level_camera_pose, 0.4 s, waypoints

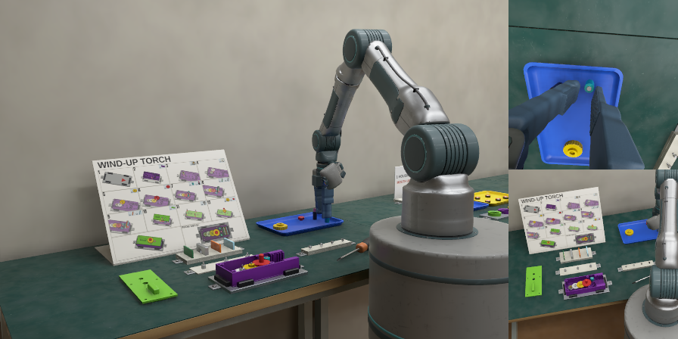R 233 408 1673, 0 100 1, 33 1 -94, 24. Base. Camera 1245, 0 15 99, 100 2 0
R558602668500600501533501406024 B500500500

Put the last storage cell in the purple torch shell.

R558604669
